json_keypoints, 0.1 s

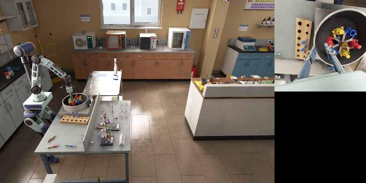R 411 -18 228, 1 1 -100, -35 94 0, 36. Base. Camera 1115 -1753 1351, 4 86 -51, 100 -4 1
{"arm": {"points": [409.7, -18.3, 347.8, 420.4, -43.9, 227.7, 401.0, 8.6, 227.8]}, "base": [0.0, 0.0, 0.000]}

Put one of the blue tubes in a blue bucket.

{"arm": {"points": [420.1, -68.7, 324.1, 430.6, -95.0, 204.2, 411.2, -42.5, 204.0]}, "base": [0.1, 0.0, 0.000]}
